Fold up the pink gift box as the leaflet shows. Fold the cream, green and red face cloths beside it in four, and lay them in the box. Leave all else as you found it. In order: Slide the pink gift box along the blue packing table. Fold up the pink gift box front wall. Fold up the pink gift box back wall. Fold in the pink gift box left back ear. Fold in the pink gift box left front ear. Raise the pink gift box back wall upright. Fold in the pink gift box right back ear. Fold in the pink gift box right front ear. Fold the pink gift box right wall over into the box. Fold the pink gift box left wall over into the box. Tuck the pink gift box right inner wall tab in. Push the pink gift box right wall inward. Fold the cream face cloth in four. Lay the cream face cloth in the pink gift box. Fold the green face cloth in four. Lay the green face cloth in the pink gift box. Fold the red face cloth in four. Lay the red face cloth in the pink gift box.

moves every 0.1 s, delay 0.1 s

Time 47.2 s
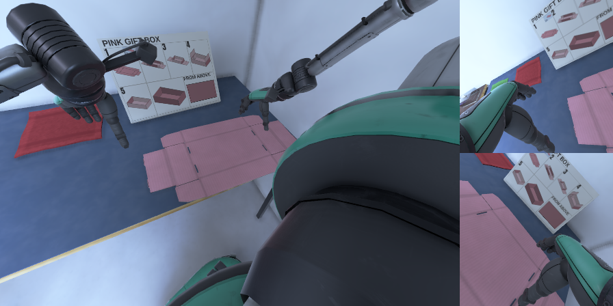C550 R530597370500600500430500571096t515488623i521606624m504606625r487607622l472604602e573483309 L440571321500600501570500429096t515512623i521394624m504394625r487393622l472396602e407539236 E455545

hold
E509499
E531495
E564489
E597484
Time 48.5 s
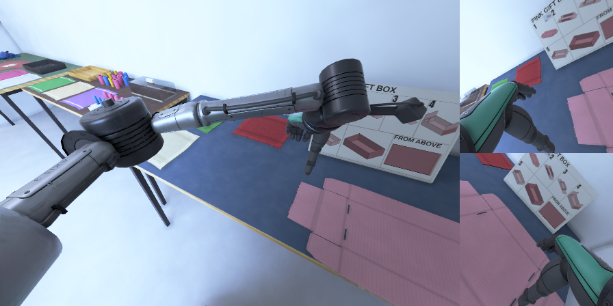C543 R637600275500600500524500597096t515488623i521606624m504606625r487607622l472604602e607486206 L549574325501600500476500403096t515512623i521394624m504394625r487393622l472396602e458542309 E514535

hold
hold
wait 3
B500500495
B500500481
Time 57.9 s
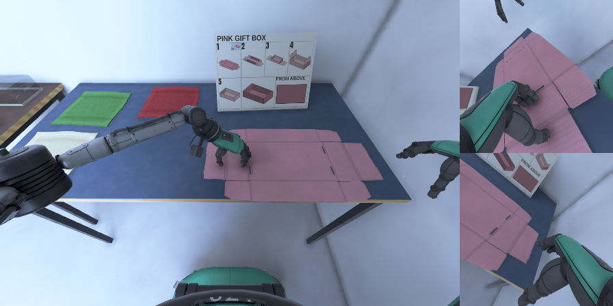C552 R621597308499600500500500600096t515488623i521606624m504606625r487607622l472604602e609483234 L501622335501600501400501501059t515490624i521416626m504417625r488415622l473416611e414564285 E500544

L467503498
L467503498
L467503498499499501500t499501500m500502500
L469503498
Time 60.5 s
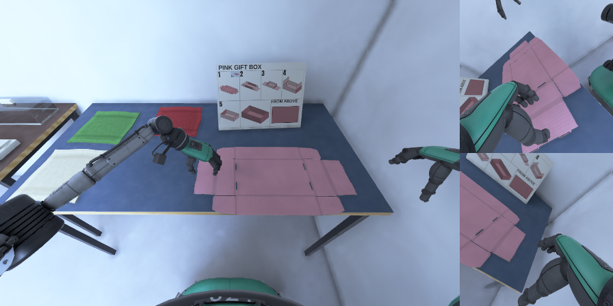C548 R621599314500600500500500600096t515488623i521606624m504606625r487607622l472604602e610486239 L477625340500600500400500499060t515491624i521416626m504416625r488415622l473416611e408578273 E500544

R499500500
R495504501500498500500
R488510503500496501500
R482515505500494502500 L500500500
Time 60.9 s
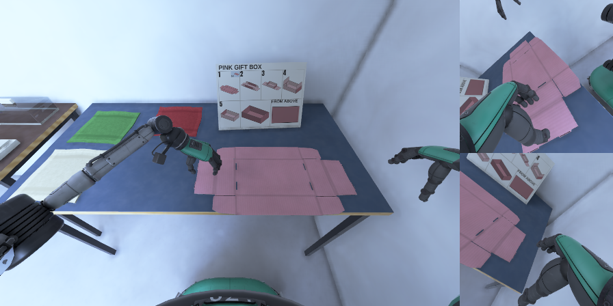C548 R620600315499600500498500600096t515488623i521606624m504606625r487607622l472604602e611488239 L477625340500600500400500500060t515491624i521416626m504416625r488415622l473416611e408578273 E500544

R476519506500493502500
R470523506501492502500
R464525505501490503500
R459525505502489504500
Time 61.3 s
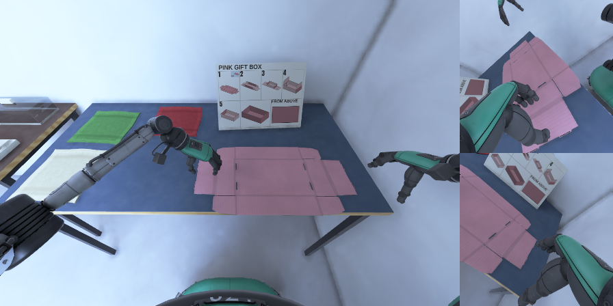C548 R608609317496600500487499599096t515488623i521606624m504606625r487607622l472604602e618498240 L477625340500600500400500500060t515491624i521416626m504416625r488415622l473416611e408578273 E500544

R456524505502488505500e517539500
R453523504503488505500e517543499
R447522502503486506500e517551496
R449517501504487506500e515554490
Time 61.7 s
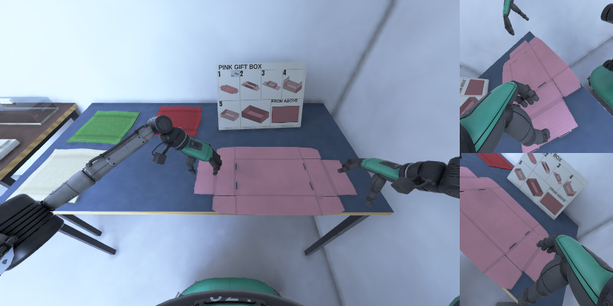C548 R592618319490600501473496596096t515488623i521606624m504606625r487607622l472604602e623510241 L477625340500600500400500499060t515491624i521416626m504416625r488415622l473416611e408578273 E500544

R453511500505488506500e511553487
R457507499506489506500e506553484
R461502499507489507500e502553480
R466497500508490507500e498551477
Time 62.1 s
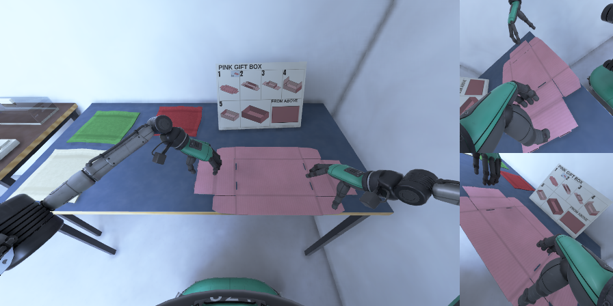C548 R569624319480598506455486588096t515488623i521606624m504606625r487607622l472604602e628539233 L477625340500600500400500499060t515491624i521416626m504416625r488415622l473416611e407578273 E500544

R473494499509491507500e493550474
R481493497510493506500e489547471
R487490497511494505500e486542469
R493490496511495505500e482539469
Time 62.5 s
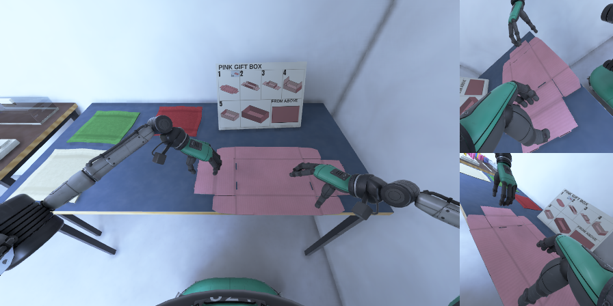C548 R558621319469594516447469579096t515488623i521606624m504606625r487607622l472604602e624558221 L477625340500600500400500499060t515491624i521416626m504416625r488415622l473416611e407578273 E500544

R498489497511496504500e480534469
R503490496511497503500e479530471
R506491495511499502500e479524473
R508493495510500502500e480520475
